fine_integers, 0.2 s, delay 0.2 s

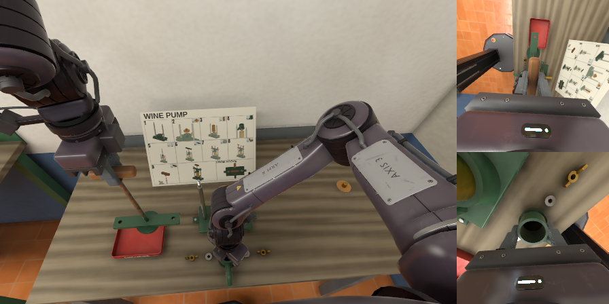R 327 -47 45, 0 0 -100, -78 -63 0, 59. L 405 156 431, 0 0 -100, 99 -10 0, 19. Base. Head -10 50. Camera 132 -13 781, 63 -12 -77, -18 -98 0
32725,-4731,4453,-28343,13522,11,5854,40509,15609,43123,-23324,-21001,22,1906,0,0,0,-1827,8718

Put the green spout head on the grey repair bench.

32694,-4741,4401,-28354,13532,8,7955,40496,15588,43343,-23323,-20999,-5,0,-14,4,0,-1824,8718
